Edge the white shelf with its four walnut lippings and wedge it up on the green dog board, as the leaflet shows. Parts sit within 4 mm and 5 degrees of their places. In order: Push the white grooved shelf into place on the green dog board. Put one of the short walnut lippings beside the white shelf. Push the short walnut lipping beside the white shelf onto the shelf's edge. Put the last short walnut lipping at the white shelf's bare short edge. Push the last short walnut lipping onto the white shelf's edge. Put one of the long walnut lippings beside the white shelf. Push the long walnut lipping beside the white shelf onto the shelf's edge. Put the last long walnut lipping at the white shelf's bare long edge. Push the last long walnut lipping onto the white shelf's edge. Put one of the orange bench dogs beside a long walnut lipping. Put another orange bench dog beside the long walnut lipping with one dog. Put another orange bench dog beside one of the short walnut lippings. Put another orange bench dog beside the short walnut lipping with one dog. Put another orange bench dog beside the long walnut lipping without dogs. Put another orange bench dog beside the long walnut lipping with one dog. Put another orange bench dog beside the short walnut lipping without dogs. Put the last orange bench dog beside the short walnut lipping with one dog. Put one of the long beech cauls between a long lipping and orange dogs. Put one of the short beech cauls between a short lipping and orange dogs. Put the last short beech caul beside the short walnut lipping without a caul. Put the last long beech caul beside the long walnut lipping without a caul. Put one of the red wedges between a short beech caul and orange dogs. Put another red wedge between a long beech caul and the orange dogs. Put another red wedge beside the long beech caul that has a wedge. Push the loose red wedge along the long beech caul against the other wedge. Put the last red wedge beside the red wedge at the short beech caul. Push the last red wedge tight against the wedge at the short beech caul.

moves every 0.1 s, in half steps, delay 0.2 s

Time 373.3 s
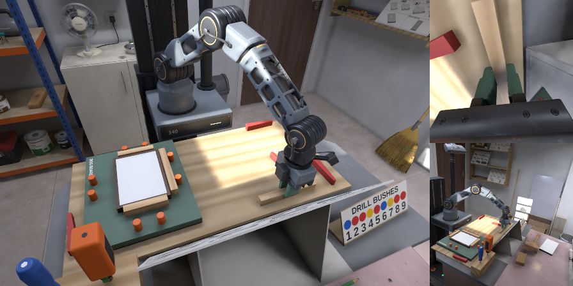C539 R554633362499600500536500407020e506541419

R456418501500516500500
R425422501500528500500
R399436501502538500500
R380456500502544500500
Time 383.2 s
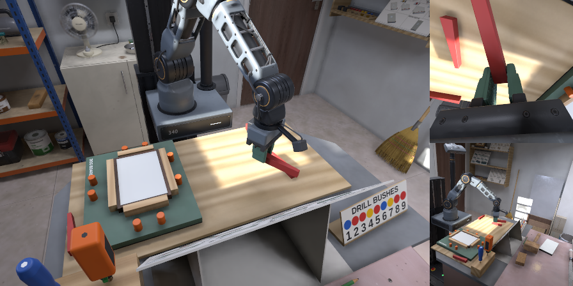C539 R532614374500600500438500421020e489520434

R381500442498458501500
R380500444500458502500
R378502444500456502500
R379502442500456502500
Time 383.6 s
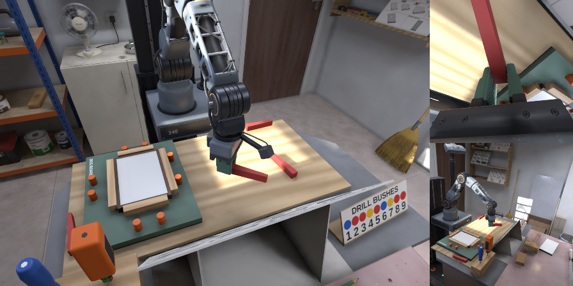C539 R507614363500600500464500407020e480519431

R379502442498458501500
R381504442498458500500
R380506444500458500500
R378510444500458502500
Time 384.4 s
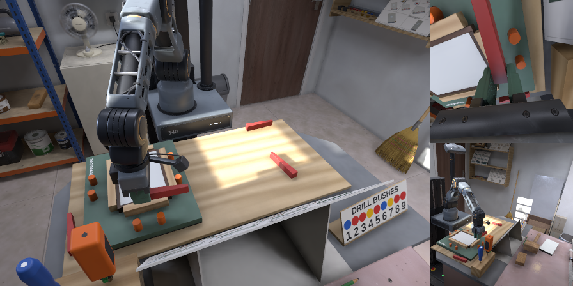C539 R457616340500600500524500403020e462527416

R471532484500490500500
R491522494
R498510500
hold
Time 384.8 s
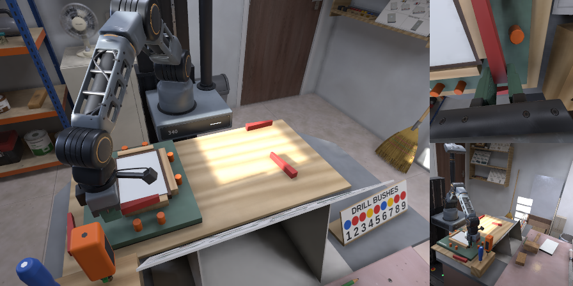C539 R443623334500600500540500408020e455535409

hold
R500512500
R500524500
R500534500
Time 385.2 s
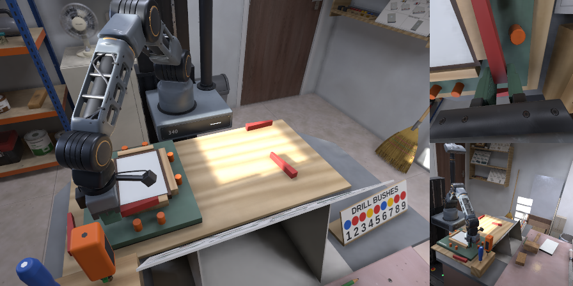C539 R443624334500600500540500408020e455535409

R500532500
R500524502
R499514504
hold
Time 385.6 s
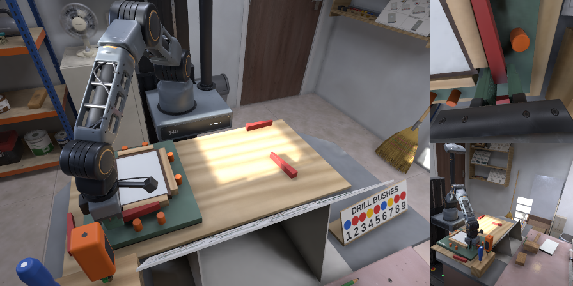C539 R443630334500600500540500408020e455538408

R500502502500500502515
R498500500500500502507
hold
hold
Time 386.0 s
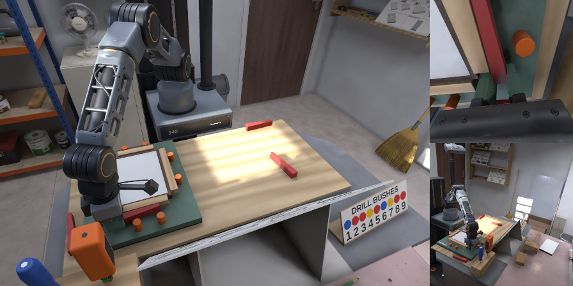C539 R443631334499600500540500408020e455538407

hold
hold
R487500495
R474500487
R472502482
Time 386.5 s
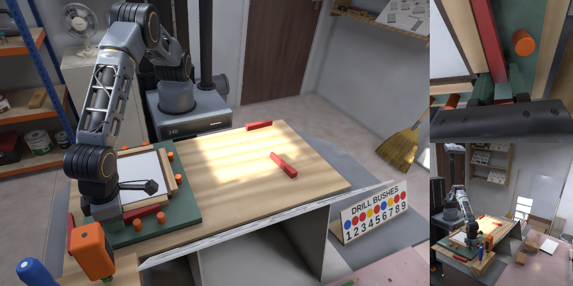C539 R442631334499600500540500408027e454538407

R480502482500504498500
R495500478500506498500
R508500477500508500500
R519500488500506500500
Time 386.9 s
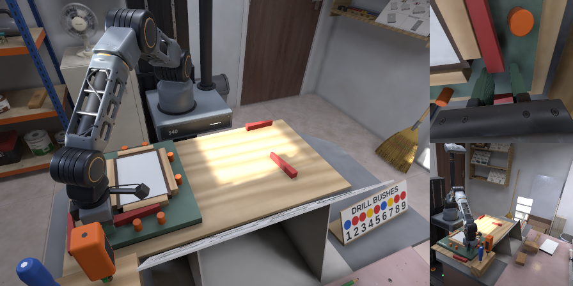C539 R437632331500600500538500408027e452542405

R526500505
R528498511
R524500510
R517500506
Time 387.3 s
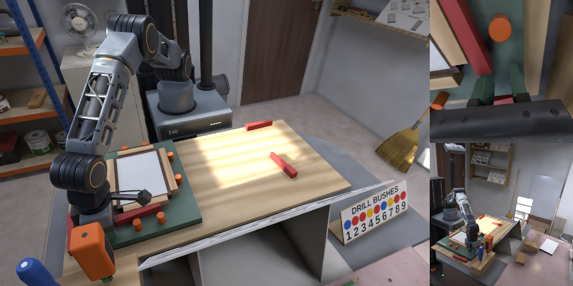C539 R441632330500600500535500406027e454542404

R509500504
R505500503
R502500500
hold
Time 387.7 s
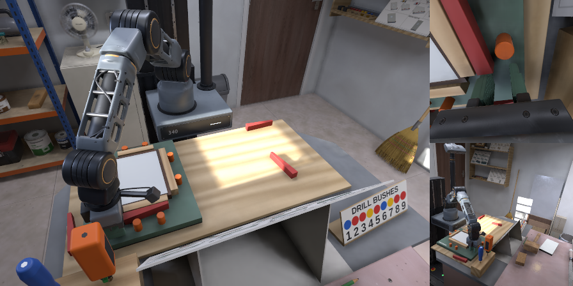C539 R445632331500600500535500406027e456541405

hold
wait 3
R500500502
hold
hold
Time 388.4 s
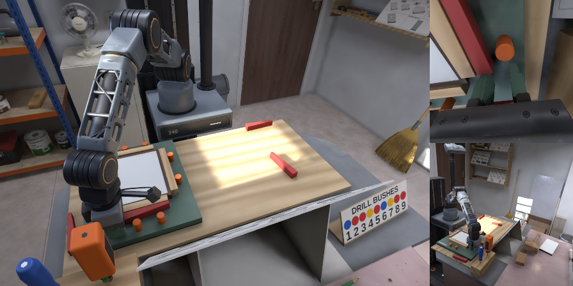C539 R445632331500600500535500406027e456541405

hold
R496498499
R494494499
R496482499
R500466500
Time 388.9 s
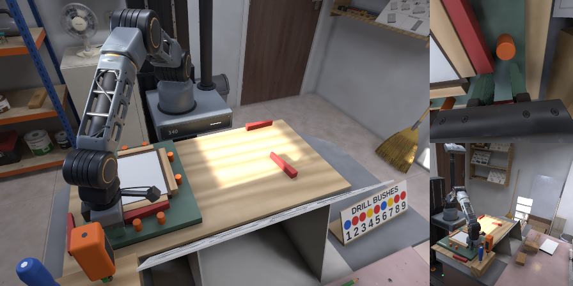C539 R444631331500600500535500406027e455540405

R505452505
R513448516
R531456541
R551464567500500500505
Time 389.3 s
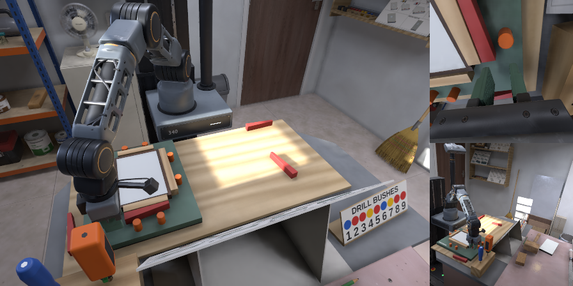C539 R445623332500600500535500406027e456536409

R569474586
R577482594
R578492599
R580496599502502500500
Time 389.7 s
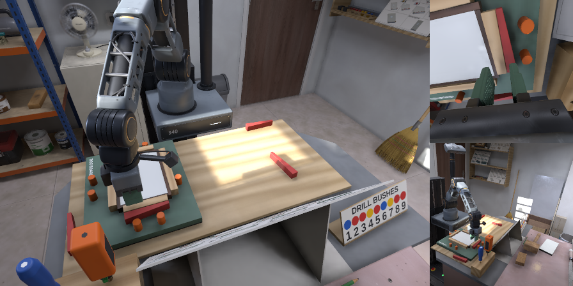C539 R458617348500600499535500406027e462523422

R580498599
R580498599
R579500601
R580500599
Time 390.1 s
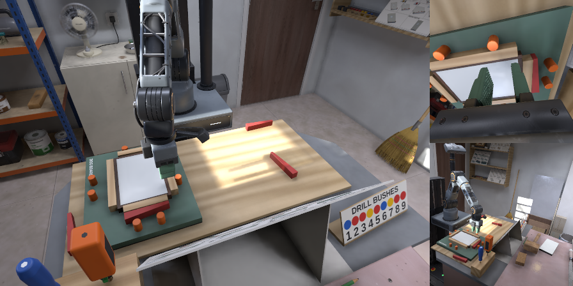C539 R472616366499600500534500406032e467516433

R580500599
R580500599500502498500
R580500599
R581500601
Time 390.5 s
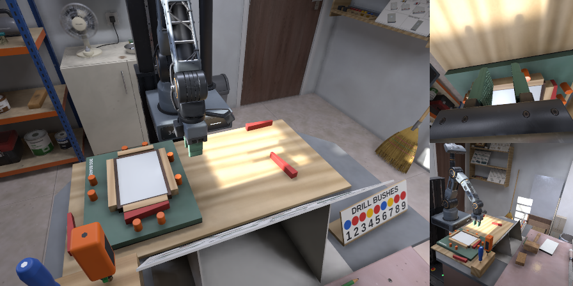C539 R491615389499600499534499406032e471510451

R581502601
R580502599
R580502597
R580504599
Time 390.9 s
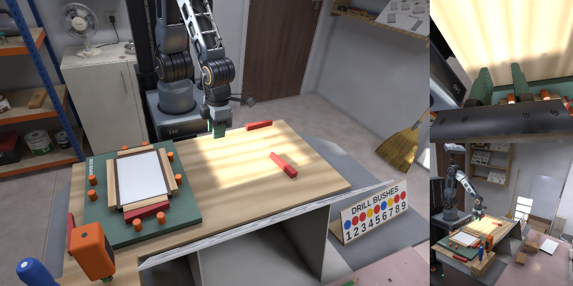C539 R508616410499600499534499406032e471508461

R582510600
R578514597502502499500
R571524586
R560530573
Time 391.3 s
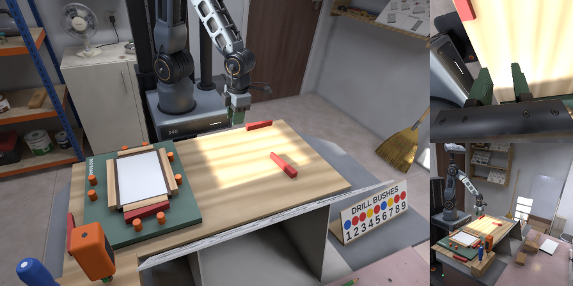C539 R523617427499600499534499406032e472508463

R539534547
R521532524
R508520508
hold
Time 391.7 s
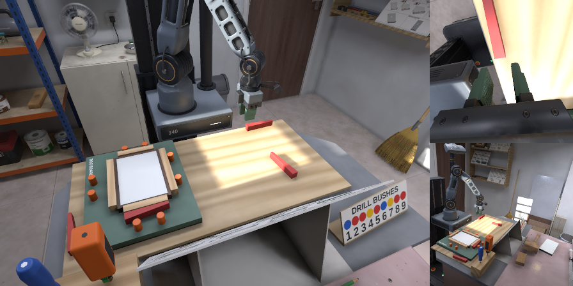C539 R533624441500600499533499406032e482509462

hold
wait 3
R500500498
hold
hold
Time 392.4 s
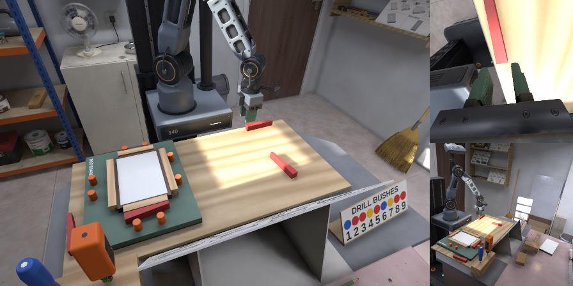C539 R534625441500600500533500406032e482510462

hold
R500516500
R502532500
R502546500
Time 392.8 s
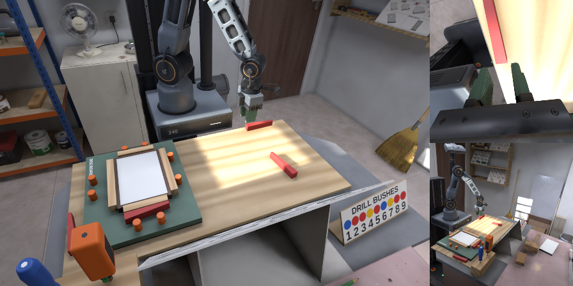C539 R534626441500600500533500406032e483510461

R500548500
R498538500
R500522500500500500482
R500510500
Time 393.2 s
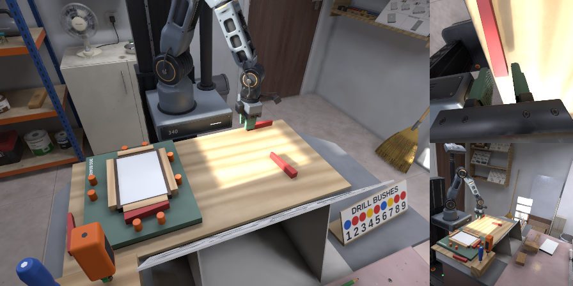C539 R534635441500600500533500406032e492513458

hold
R500502500
hold
hold
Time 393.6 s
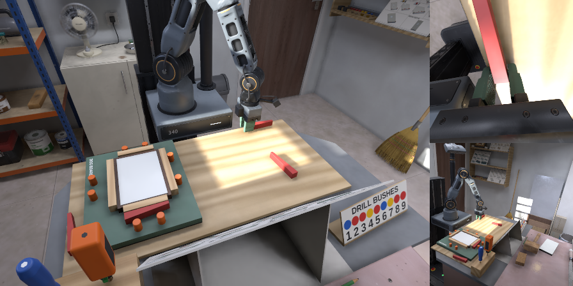C539 R534637441500600500533500406021e493513458

R498482500
R495462497500502500493
R482436491500508500504
R465422485500514500500
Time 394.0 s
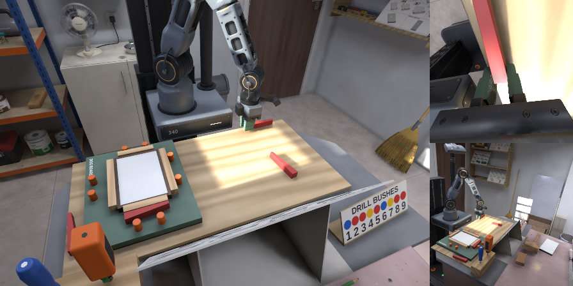C539 R534633441500600500533500405020e489512459

R446426476500520500500
R436444469500524502500
R438462459500526502500
R443474448500528502500
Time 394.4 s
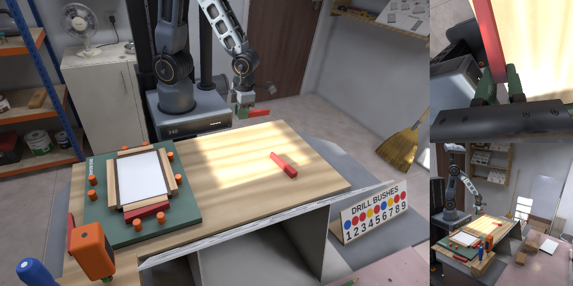C539 R524618436500600500520500402020e471508465

R435482432500534502500
R420488417500538502500
R404494415500540502500
R396498422498540501500
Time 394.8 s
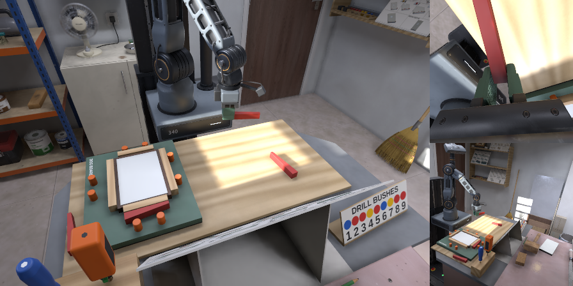C539 R510614423500600500497500400020e465507468

R389500432498538501500
R383500443500538502500
R375500455500538502500
R374500470500538502500
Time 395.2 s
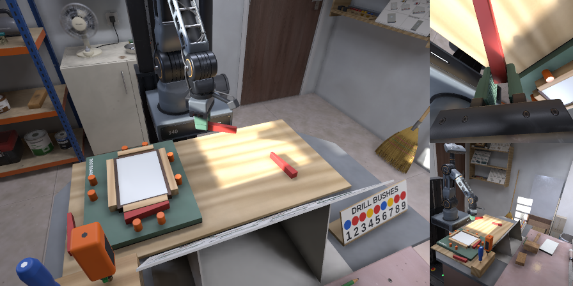C539 R487613408501600500470500405020e465507469

R374500484500538502500
R380500494500538502500
R396502496500536502500
R409502491500534502500
